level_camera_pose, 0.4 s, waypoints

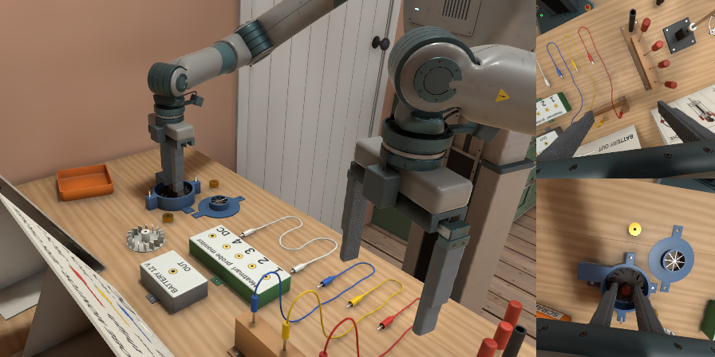R -205 546 1006, 0 100 0, 67 0 -74, 32. L 158 360 435, 0 100 0, 45 0 -89, 128. Base. Camera 1396, 2 46 89, 100 -5 0
R449637501500600500567500426032 L540590359500600500545500411128 B500500500

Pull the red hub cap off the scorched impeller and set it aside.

R449637501500600500567500426000
